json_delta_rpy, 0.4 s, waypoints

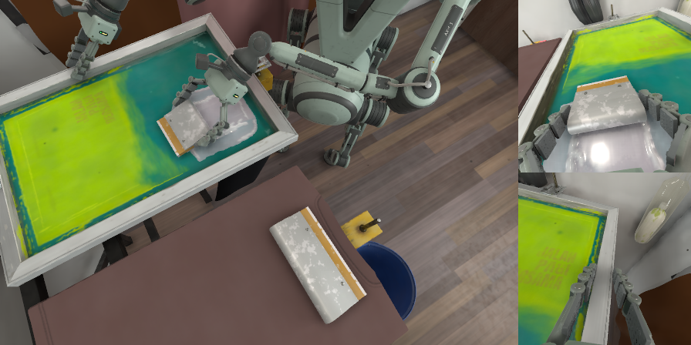R 493 -653 780, 54 -55 -64, -71 -70 0, 32. L 571 -326 764, 62 -56 -55, -67 -74 0, 116. Camera 863 -73 1332, -36 -10 -93, -26 97 0

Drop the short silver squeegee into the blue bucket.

{"right": {"position": {"x": -0.5, "y": 0.5, "z": -4.4}, "rotation": {"roll": 0.3, "pitch": 0.4, "yaw": 0.1}, "grip": 0.00}, "left": {"position": {"x": 0.3, "y": -0.1, "z": -0.3}, "rotation": {"roll": 0.2, "pitch": 0.5, "yaw": 0.5}, "grip": 0.63}}
